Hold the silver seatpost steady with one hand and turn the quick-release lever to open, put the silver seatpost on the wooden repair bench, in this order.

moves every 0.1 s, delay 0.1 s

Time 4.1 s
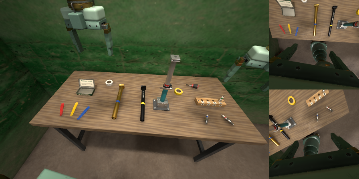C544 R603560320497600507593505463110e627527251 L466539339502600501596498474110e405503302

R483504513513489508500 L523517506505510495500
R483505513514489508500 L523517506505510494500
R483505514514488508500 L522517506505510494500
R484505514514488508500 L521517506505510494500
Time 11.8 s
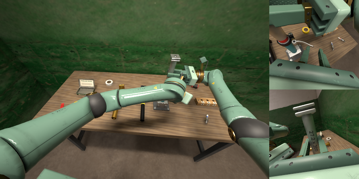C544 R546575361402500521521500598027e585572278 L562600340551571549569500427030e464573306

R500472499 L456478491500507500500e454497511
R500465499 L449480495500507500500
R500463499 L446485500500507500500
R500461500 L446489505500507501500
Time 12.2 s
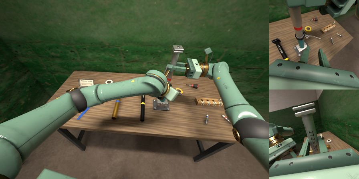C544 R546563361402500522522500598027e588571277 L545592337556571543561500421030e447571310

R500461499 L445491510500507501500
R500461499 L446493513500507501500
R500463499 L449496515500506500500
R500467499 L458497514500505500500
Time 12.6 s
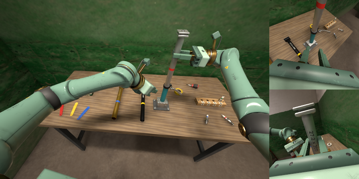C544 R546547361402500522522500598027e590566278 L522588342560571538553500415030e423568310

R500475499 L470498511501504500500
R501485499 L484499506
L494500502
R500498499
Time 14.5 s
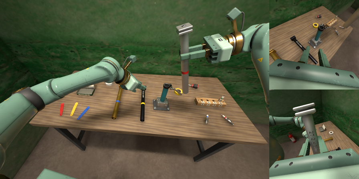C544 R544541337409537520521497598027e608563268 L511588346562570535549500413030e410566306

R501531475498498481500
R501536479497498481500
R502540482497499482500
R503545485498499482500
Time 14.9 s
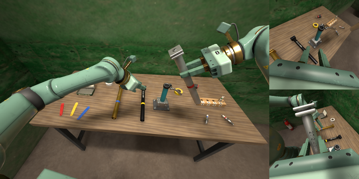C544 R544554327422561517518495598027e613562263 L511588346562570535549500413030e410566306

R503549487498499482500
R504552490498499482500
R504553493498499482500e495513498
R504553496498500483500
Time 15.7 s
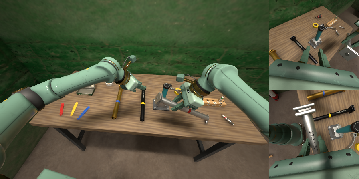C544 R548599321462592511513494599027e610571261 L511588346562570535549500413030e410565306

R503551504499500486500
R503552506499500487500
R504550507499500487500
R504544506499500488500
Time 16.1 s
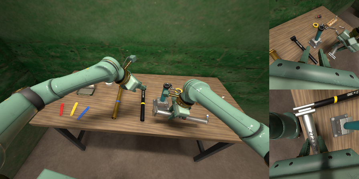C544 R549622323481598508511494599027e603579262 L511588346562570535549500413030e410565306

R503538505500500490500
R502528505500500493500
R501519503500500495500
R501509502
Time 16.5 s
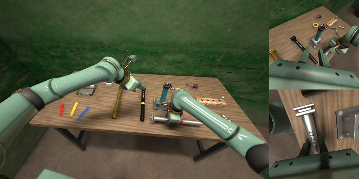C544 R551639325496600506510494599027e595584263 L511588346562570535549500413030e410565306

hold
hold
hold
R499499500
R499502500
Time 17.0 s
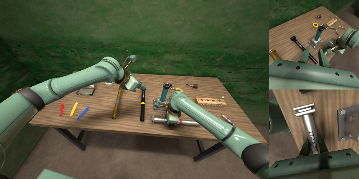C544 R551642326498600506510494599027e594585264 L511588346562570535549500413030e410565306

R500504500
R500504499
R500504499
R500505499
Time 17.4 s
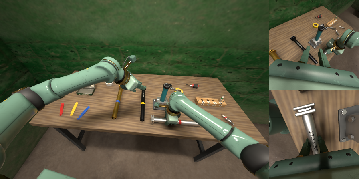C544 R551644326498600506510494599027e593585263 L511588346562570535549500413030e410565306

R500505499
R500504499
R500499499500500500500
hold
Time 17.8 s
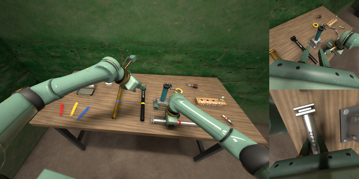C544 R551645326499600507510493599027e593586263 L511588346562570535549500413030e410565306

hold
R500499500
hold
hold
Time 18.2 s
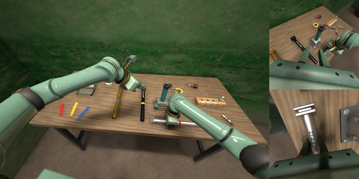C544 R551645326498600506510494599027e593586263 L511588346562570535549500413030e410565306

R500499500500500500534
hold
hold
hold
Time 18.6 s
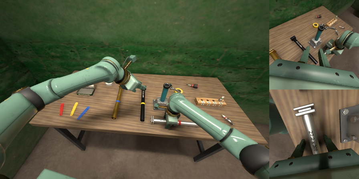C544 R551645326498600506510494599061e593586263 L511588346562570535549500413030e410565306

hold
R500493499
R500485498
R503473496
R505463492
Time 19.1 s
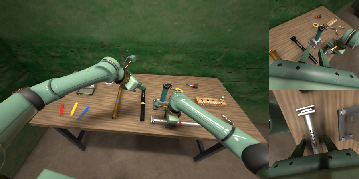C544 R551641326498600506510494599061e594585263 L511588346562570535549500413030e410565306

R511460487
R517463483
R524468481
R530473481
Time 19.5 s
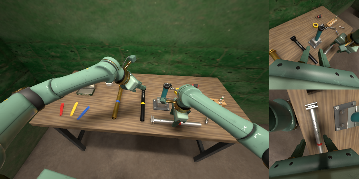C544 R556625320498600507510493599061e603578262 L511588346562570535549500413030e410565306

R528482486
R523488492
R513494496
hold
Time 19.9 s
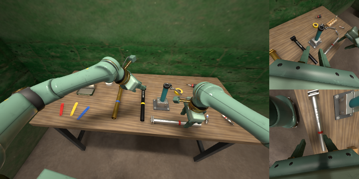C544 R567618315498600507510493599061e613572256 L511588346562570535549500413030e410565306

R501499499
hold
hold
hold
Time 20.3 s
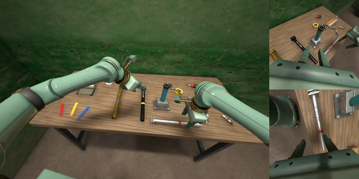C544 R567618314498600507510494599061e614572256 L511588346562570535549500413030e410565306

hold
hold
hold
hold
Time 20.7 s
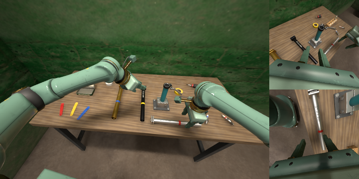C544 R567618314498600506510494599061e614572256 L511588346562570535549500413030e410565306

done
